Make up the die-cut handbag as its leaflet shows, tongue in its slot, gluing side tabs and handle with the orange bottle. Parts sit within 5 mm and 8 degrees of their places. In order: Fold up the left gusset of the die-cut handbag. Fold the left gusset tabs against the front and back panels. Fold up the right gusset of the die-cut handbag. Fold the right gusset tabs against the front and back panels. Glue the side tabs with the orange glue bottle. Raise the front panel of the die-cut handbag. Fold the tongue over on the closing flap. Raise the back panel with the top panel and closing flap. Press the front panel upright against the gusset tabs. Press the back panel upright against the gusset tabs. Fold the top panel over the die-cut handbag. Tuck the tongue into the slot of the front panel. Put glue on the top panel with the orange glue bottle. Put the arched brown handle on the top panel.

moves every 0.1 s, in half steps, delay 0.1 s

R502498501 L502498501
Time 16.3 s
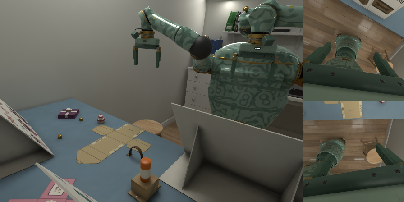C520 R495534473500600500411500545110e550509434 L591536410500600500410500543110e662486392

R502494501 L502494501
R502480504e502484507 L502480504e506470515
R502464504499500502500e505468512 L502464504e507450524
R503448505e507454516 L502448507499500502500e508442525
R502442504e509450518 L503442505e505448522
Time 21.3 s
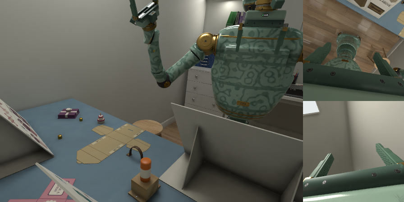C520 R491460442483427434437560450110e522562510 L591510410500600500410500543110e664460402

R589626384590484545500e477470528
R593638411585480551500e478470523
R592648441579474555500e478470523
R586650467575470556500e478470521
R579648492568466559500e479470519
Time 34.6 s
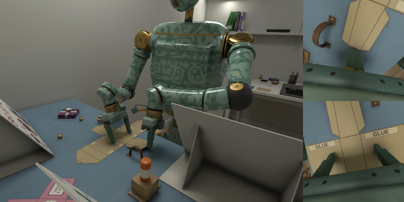C520 R470612427531593479445500416100e467581507 L502609408491598485545517588000e571542384

L484466513522512511500
L480466515524512515500
L479466514527512517500
L475466515530512520500
L472468518529510521500
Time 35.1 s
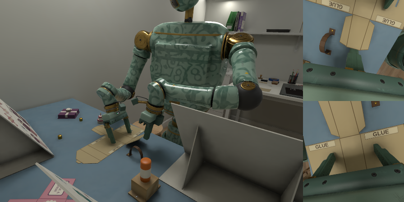C520 R470612427531593479445500416100e467581507 L497600412478597509553504585000e578542382

L465472523527506524500
L458480525523504526500
L452494530517502527500
L448506535515500525500
L445518535515498523500
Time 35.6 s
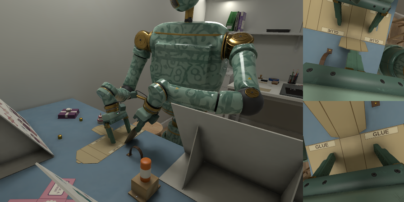C520 R470612427531593479445500416100e467581507 L487596418460588527556500583000e580547384

L445528535513498519500
L451534532509500515500
L456538529505500509500
L467538522503500505500
L475538518
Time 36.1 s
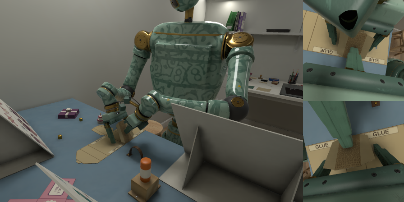C520 R470612427531593479445500416100e467581507 L474604427449579534556500583000e574556393

L483532512
L489524507
L495512503
hold
L500502500
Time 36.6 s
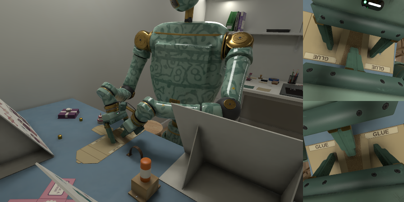C520 R470612427531593479445500416100e467581507 L471610429449579534556500583000e571560397

hold
hold
hold
hold
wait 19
L501498498
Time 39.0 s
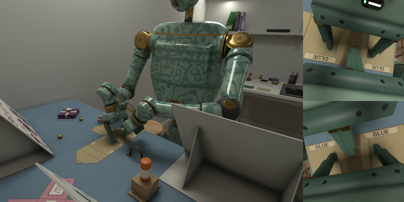C520 R470612427531593479445500416100e467581507 L471610429449579534555500583000e571560397

L508482496
L518462491498498499500
L534452481495498493500
R504510501502500501500 L548454470492500488540
R506510499508500512500 L552468465490500484540
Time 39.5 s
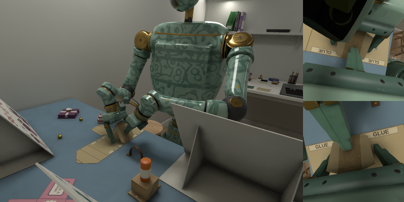C520 R470612427531593479445500416100e467581507 L476603426451581532555500584000e574557393

R506512499517500524500 L545482470490500484540
R506514499520500529500 L528494482493500489525
R504514501520500526500 L508498494500500497500
R504512501512500517500 L484500510505502507500
L468500520510502513500
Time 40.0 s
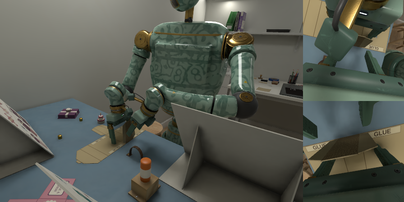C520 R471612427511599492445500417100e465580501 L484600421457586528554500584062e578551387

L469500519508500512500
L480502512
L484502513
L484502513
L490500510500500500488
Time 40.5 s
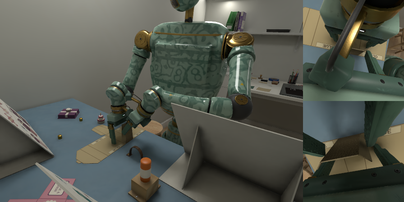C520 R471612427509599493445499417100e465580500 L477600425452582531554500584063e575554391

hold
L498500499500500500493
hold
R502510501500502497500 L500500503500502500490
R502510501493502486500e507506516 L500500503500502500490
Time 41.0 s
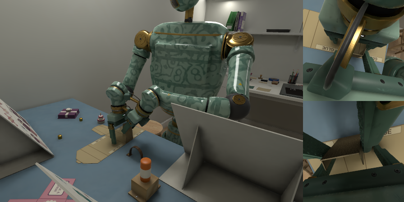C520 R471612427510599493446499416099e465580500 L477600425452582531554501584042e574554391

R500508500485502475500e509508530 L501500506503502500490
R499506502481502469500e509508536 L501500506503500500490
R499506502483502470500 L499500507501500498490
R499508502490502481500
hold
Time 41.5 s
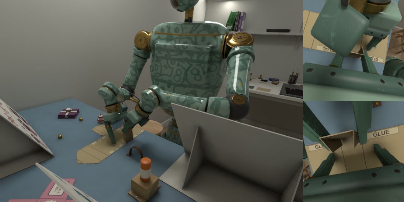C520 R471612427530593480446500416100e466581506 L476600425452582530554501584040e574554391

hold
R507498498497502495488
R516488493491502485462
R523484488485502477500
R523484488485502477500
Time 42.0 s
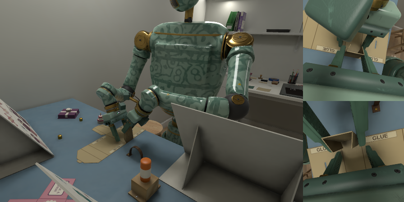C520 R474610426540588474445500416062e467582508 L476600426452582531554500584041e574554391

R515490491489500486500
R505496497495500493500
hold
R502500501500500500486
hold
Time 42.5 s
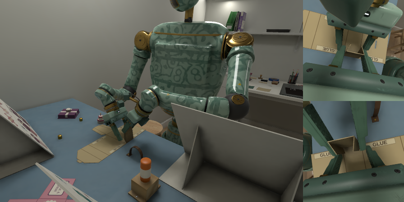C520 R475609425546584470445500416062e469582509 L476600426452582531554500584040e574554391

hold
hold
R500500500500500500486
hold
R501500498500500500490
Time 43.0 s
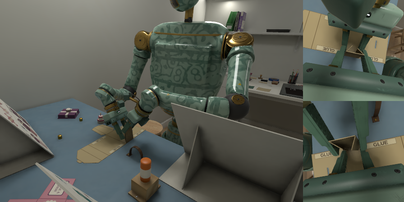C520 R476609425546584470445500416034e469582509 L476600426452582531554500584040e574554391

R503498500500500500490
R503498500500500500496
hold
hold
R502500501500500500496
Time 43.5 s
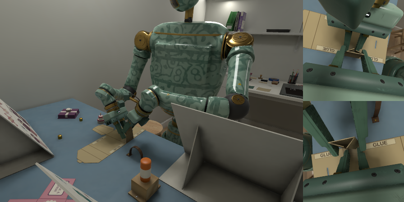C520 R476609424545584470445500416020e469582509 L476600426452582531554500584040e574554391

hold
R504500498
R505500497
R507500495
hold
